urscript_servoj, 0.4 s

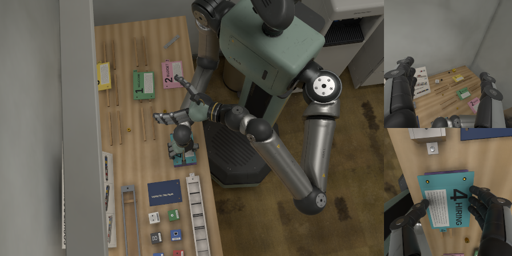R joints -3 0 -23 102 -7 -99 70, 412 -76 63, 1 0 -100, 77 -64 1, 80, tips 0 -48 145, 23 50 147, 0 50 147, -23 50 147. L joints 73 36 -50 138 -50 -18 -160, 423 -107 622, 31 -92 -24, -94 -33 4, 126, tips 0 76 145, 23 -74 147, 0 -74 147, -23 -74 147. Torso joints 905. Base. Camera 744 288 1758, -24 -23 -94, -67 74 -1
servoj([-0.0496, 0.0055, -0.4020, 1.7738, -0.1274, -1.7205, 1.2252]) # right
rq_move(94) # right
set_thumb([0.000, -0.048, 0.145]) # right
set_index([0.023, 0.050, 0.147]) # right
set_middle([0.000, 0.050, 0.147]) # right
set_ring([-0.023, 0.050, 0.147]) # right
servoj([1.2826, 0.6313, -0.8654, 2.4000, -0.8717, -0.3101, -2.7899]) # left
rq_move(0) # left
set_thumb([0.000, 0.076, 0.145]) # left
set_index([0.023, -0.074, 0.147]) # left
set_middle([0.000, -0.074, 0.147]) # left
set_ring([-0.023, -0.074, 0.147]) # left
set_torso([0.905])
set_base([0.000, 0.000, 0.0000])

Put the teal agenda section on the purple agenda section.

servoj([-0.0458, 0.0092, -0.4094, 1.7596, -0.1270, -1.7123, 1.2284]) # right
rq_move(124) # right
set_thumb([0.000, -0.034, 0.144]) # right
set_index([0.023, 0.043, 0.147]) # right
set_middle([0.000, 0.043, 0.147]) # right
set_ring([-0.023, 0.044, 0.147]) # right
